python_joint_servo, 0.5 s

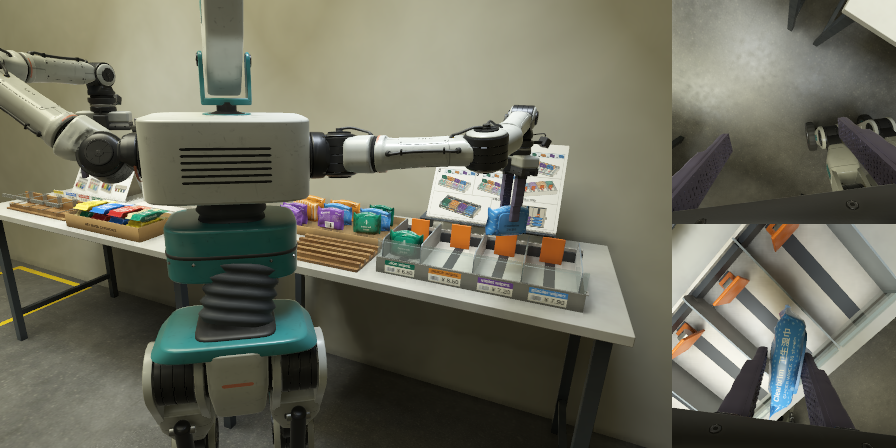R joints 81 120 -73 77 -87 100 49, 122 -732 204, 0 0 -100, -100 2 0, 40. L joints -23 126 35 107 123 -87 34, 396 332 291, 0 0 -100, 0 -100 0, 128. Torso joints 360. Base. Camera -916 -37 531, 93 -19 -30, -20 -98 2
right.servo_j([1.413, 2.091, -1.280, 1.343, -1.526, 1.737, 0.854])
right.gripper.move(0.040)
left.servo_j([-0.393, 2.191, 0.610, 1.873, 2.151, -1.522, 0.597])
left.gripper.move(0.128)
torso.move(0.360)
base.move(0.000, 0.000, 0.000)

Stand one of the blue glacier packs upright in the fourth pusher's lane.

right.servo_j([1.363, 2.070, -1.273, 0.926, -1.558, 1.724, 1.007])
right.gripper.move(0.038)
left.servo_j([-0.395, 2.189, 0.609, 1.876, 2.148, -1.519, 0.598])
torso.move(0.362)
